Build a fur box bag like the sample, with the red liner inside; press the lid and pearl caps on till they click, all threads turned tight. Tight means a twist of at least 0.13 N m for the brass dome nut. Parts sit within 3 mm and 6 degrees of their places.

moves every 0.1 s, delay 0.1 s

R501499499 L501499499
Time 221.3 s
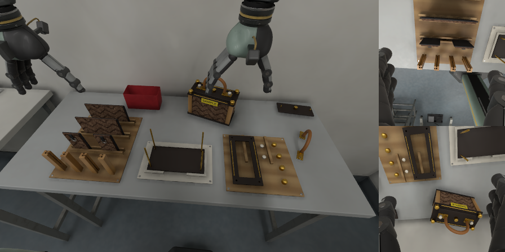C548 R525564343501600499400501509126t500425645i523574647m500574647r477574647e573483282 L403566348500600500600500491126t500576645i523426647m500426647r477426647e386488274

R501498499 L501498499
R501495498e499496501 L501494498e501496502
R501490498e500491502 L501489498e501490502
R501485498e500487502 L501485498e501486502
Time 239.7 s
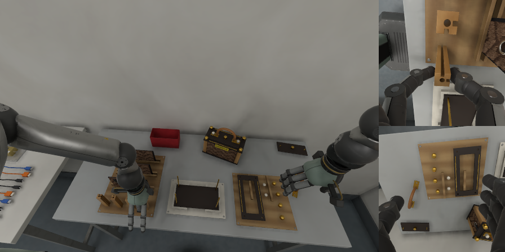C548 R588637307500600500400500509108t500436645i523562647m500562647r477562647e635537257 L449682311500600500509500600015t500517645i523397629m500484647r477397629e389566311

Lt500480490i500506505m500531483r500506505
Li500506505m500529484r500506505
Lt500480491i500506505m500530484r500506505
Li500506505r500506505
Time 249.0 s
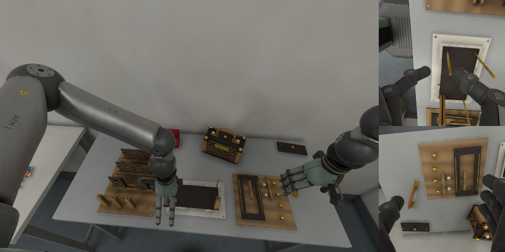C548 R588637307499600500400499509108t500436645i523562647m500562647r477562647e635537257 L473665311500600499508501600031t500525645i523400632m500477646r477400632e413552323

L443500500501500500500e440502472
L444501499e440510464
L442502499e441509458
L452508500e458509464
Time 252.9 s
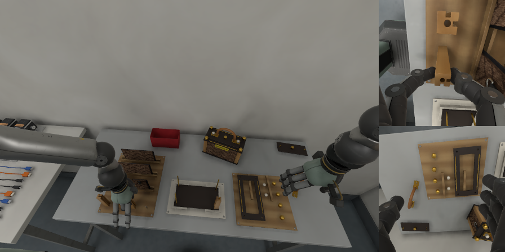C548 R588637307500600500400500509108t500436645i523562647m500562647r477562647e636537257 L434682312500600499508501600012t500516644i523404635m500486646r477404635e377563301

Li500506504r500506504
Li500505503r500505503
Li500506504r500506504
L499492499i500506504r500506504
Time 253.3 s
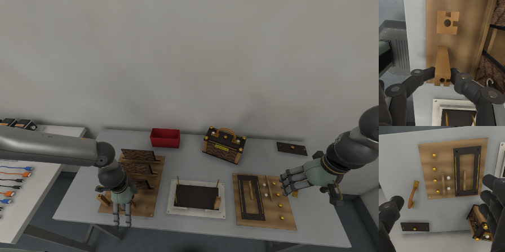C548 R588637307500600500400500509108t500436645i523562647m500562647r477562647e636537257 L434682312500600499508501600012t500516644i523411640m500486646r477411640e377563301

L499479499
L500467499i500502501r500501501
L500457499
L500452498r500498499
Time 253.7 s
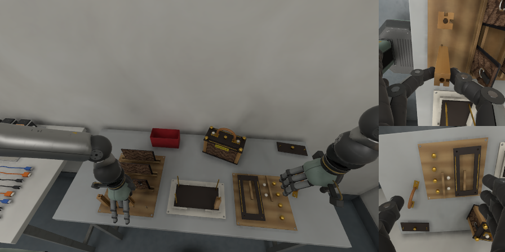C548 R588637307500600500400500509108t500436645i523562647m500562647r477562647e636537257 L434672312500600500508500600012t500516644i523416643m500486646r477415643e374559300

L501450499i500501500r500497498
L510452500
L524458501i500502501e516476517
L537471502i500503501
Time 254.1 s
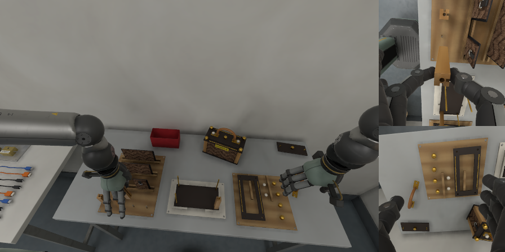C548 R589637307500600500400500509108t500436645i523562647m500562647r477562647e636537258 L439649312500600500508500600012t500516644i523417643m500486646r477414642e374547300

L547487502
L552496502
L553499502i500503501
L553499502e554500530
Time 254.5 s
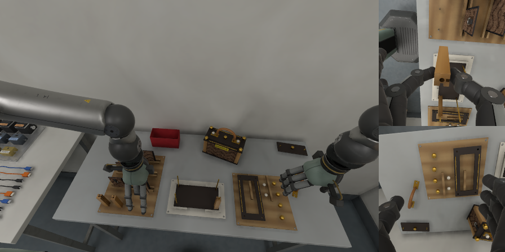C548 R588638307500600500400500509108t500436645i523562647m500562647r477562647e635537257 L457645313499600499508501600012t500516644i523420644m500486646r477414642e388545312

Re500501500 L552500501500501499500e554500525
L545503501
L534509501
L519509501
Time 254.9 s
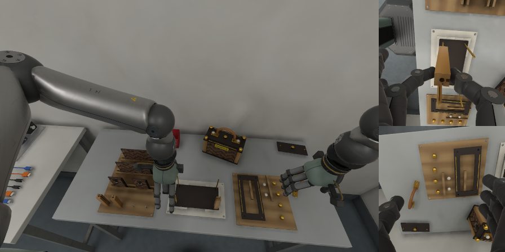C548 R588637307499600500400499509108t500436645i523562647m500562647r477562647e635537257 L478646314499600499509501600012t500516644i523423645m500486646r477414642e410545323

hold
L499501499
hold
hold
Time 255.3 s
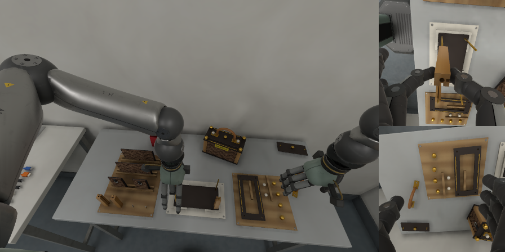C548 R588637307500600500400500509108t500436645i523562647m500562647r477562647e635537257 L482648315500600499509501600012t500516644i523423645m500486646r477414642e416547324

hold
hold
L498499500
hold
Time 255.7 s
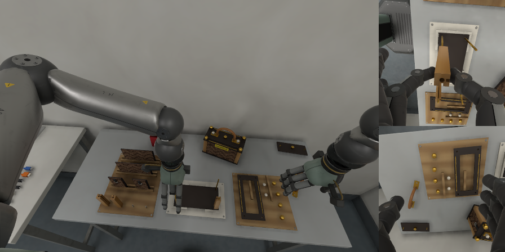C548 R588637307499600500400499509108t500436645i523562647m500562647r477562647e635537257 L482648315500600499509501600012t500516644i523423645m500486646r477414642e416547324

L498499499
hold
hold
hold
L499500499499499501500
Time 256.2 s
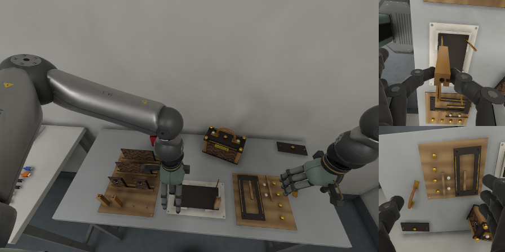C548 R588637307499600500400499509108t500436645i523562647m500562647r477562647e635537257 L482648315500600499509501600012t500516644i523423645m500486646r477414642e416547324

L499502499498499501500
L499504499498500501500
L499505499
L499505499
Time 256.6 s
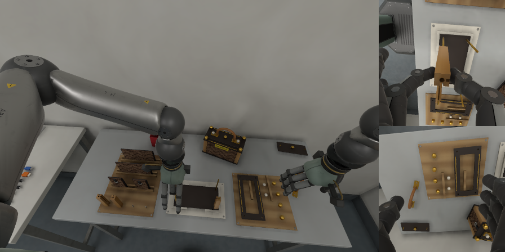C548 R588637307499600500400499509108t500436645i523562647m500562647r477562647e635537257 L482649315498600497509503600012t500516644i523423645m500486646r477414642e417548324

L499505499
hold
hold
hold
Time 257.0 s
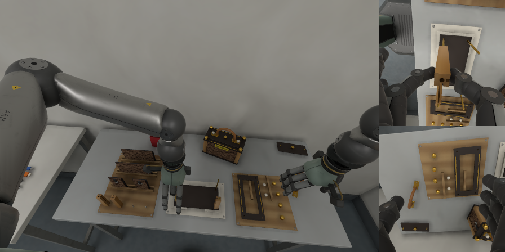C548 R588637307499600500400499509108t500436645i523562647m500562647r477562647e635537257 L482651315498600497509503600012t500516644i523423645m500486646r477414642e417549324

hold
hold
L498500499
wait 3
L499513498
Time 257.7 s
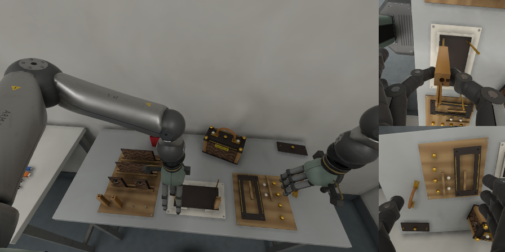C548 R588637307499600500400499509108t500436645i523562647m500562647r477562647e635537257 L481651315498600497509503600012t500516644i523423645m500486646r477414642e417550324

L499528498
L499537499
L499540500
L498540499e506525498
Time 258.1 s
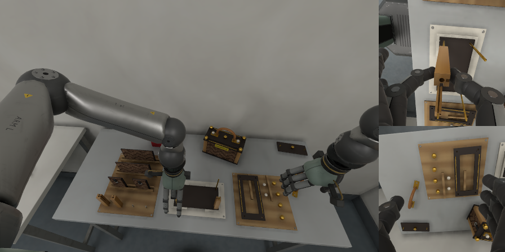C548 R588637307499600500400499509108t500436645i523562647m500562647r477562647e635537257 L481662315498600497509503600012t500516644i523423645m500486646r477414642e418557325

L498535499e506520498
L499527499e505516498
L499517499e502512498
L499508499e501506499
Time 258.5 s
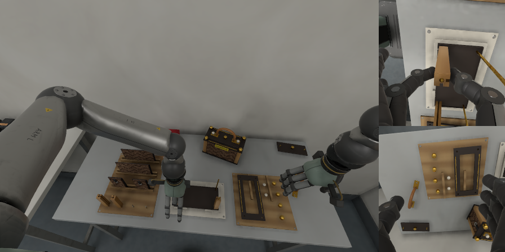C548 R588637307499600500400499509108t500436645i523562647m500562647r477562647e635537257 L481678315498600497509504600012t500516644i523423645m500486646r477414642e421566324

Le500501500
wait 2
Lt500486494m500523489
Lt500495498m500508497r500499500
Lt500501500m500500501
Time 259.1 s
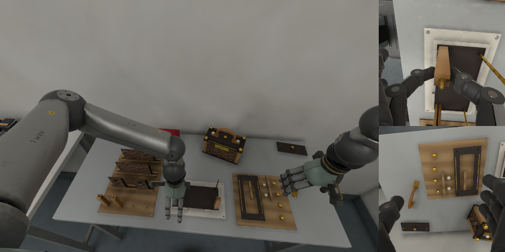C548 R588638307499600500400499509108t500436645i523562647m500562647r477562647e635537257 L481680315499600497509503600012t500516644i523423645m500486646r477414642e421568323

Lm500499500
Lt500501500r500500501
Lm500500499r500502501
Lt500503500i500498499m500497500r500499500
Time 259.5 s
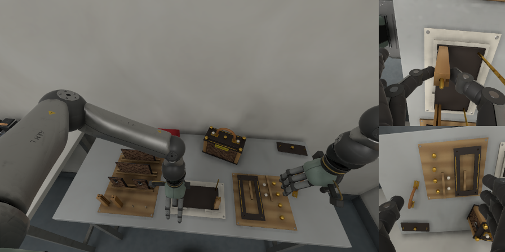C548 R588637307499600500400499509108t500436645i523562647m500562647r477562647e635537257 L481680315499600497509503600016t500518644i523423645m500484646r477413641e421568323

Lt500507500i500491495m500493500r500493496
Lt500508500i500483491m500493500r500487491
L499499499t500505500i500485491r500491494
Li500488492r500492494
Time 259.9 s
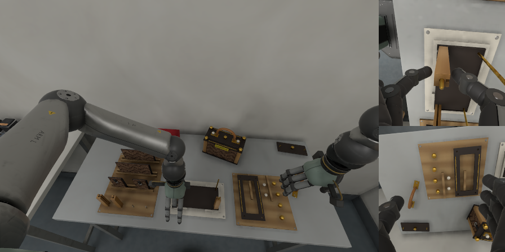C548 R588637307499600500400499509108t500436645i523562647m500562647r477562647e635537257 L481680315499600497509503600028t500524644i523410639m500478646r477408638e421568323

Lt500501501i500490493r500492494
hold
Li500495496r500496496
Lr500496496
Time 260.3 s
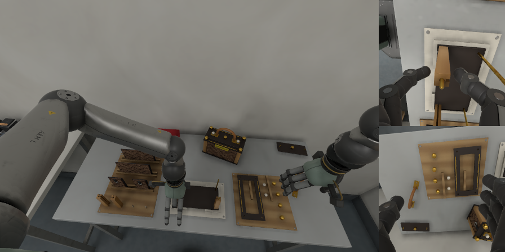C548 R588637307499600500400499509108t500436645i523562647m500562647r477562647e635537257 L481680315498600497509503600031t500526645i523399630m500476646r477401632e421568323

L499497499
L499487499r500498498
L496476499
L482476499
L466482498
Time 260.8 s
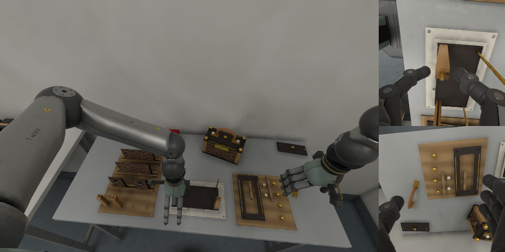C548 R588638307499600500400499509108t500436645i523562647m500562647r477562647e635537257 L481674315498600497509503600032t500526645i523397629m500476646r477402633e420564324

L453491497501500499500r500495495
L448499498e453492483
L446502498e454491480
L446502498
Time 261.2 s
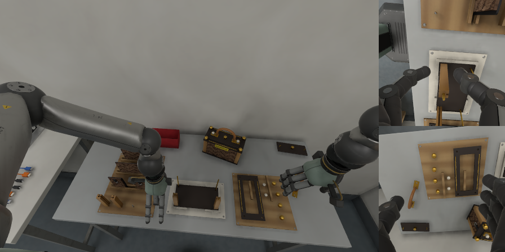C548 R588637307499600500400499509108t500436645i523562647m500562647r477562647e635537257 L463670314499600498508502600032t500526645i523397629m500476646r477402634e401559319

L446502498501499500500
L446503497e450501463
L445502497501500500500e453502458
L446502497
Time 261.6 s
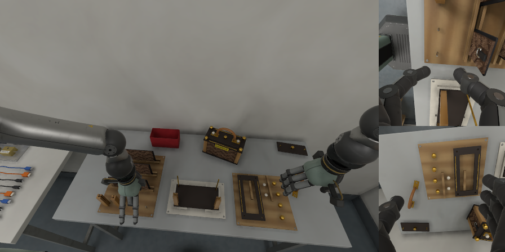C548 R588637307499600500400499509108t500436645i523562647m500562647r477562647e635537257 L440671314500600499508501600032t500526645i523397629m500476646r477402633e380557305

L454502498
L465501499
L480500499e486501482
hold
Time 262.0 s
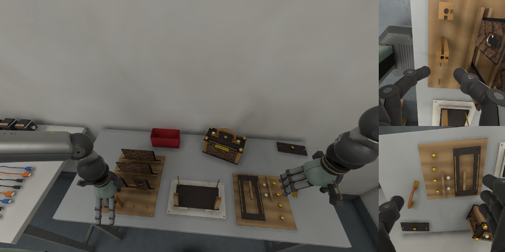C548 R588638307500600500400500509108t500436645i523562647m500562647r477562647e636537257 L419672313500600499508501600032t500526645i523397629m500476646r477402633e365557288

hold
L501499500
hold
hold
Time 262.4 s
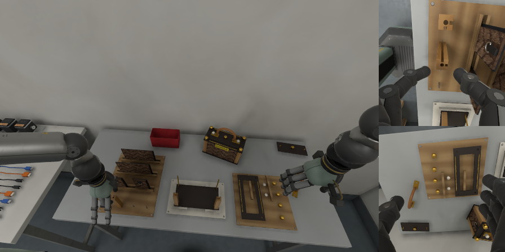C548 R588637307500600500400500509108t500436645i523562647m500562647r477562647e636537257 L418672313500600499508501600032t500526645i523397629m500476646r477402633e364557287

L500500499
hold
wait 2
L500509499
L499518498501499500500
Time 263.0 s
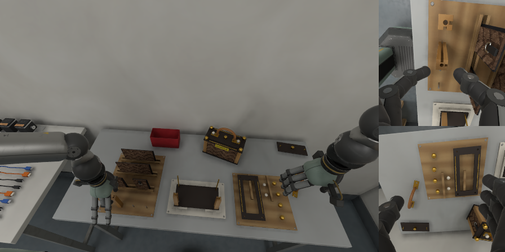C548 R588637307500600500400500509108t500436645i523562647m500562647r477562647e636537257 L419672313500600499508501600032t500526645i523397629m500476646r477402633e364557287

L499520498
L500517499
L500510499
hold
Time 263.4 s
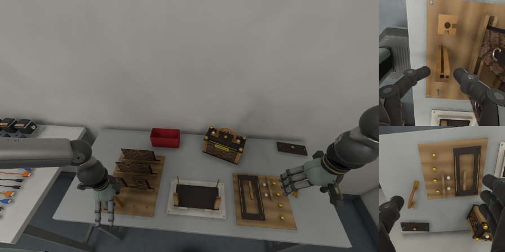C548 R588637307500600500400500509108t500436645i523562647m500562647r477562647e636537257 L419680313500600500507500600032t500526645i523397629m500476646r477402633e366561289

hold
hold
hold
Lt500496500m500503501
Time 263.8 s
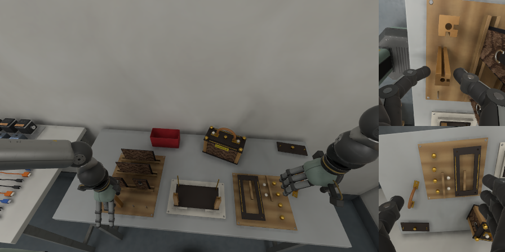C548 R588637307500600500400500509108t500436645i523562647m500562647r477562647e636537257 L418681313500600500507500600032t500526645i523397629m500476646r477402633e366561289

Lt500495500m500504501
Lt500495500m500505500
Lt500495500m500506500
Lt500495500m500506500
